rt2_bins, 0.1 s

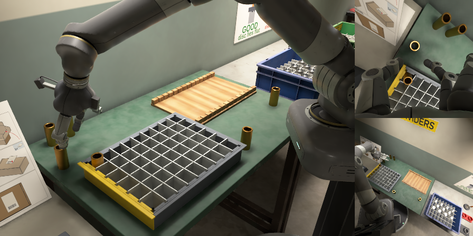R 775 58 984, 26 -14 -96, -15 -98 10, 52, tips 0 -39 176, 30 125 157, 0 36 178, -30 121 160. Base. Camera 433 822 1501, 5 -86 -51, -100 -7 2

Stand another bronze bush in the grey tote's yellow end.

0 135 126 128 127 121 140 169 128 128 128 128 128 128 128 128 128 128 128 128 128 128 128
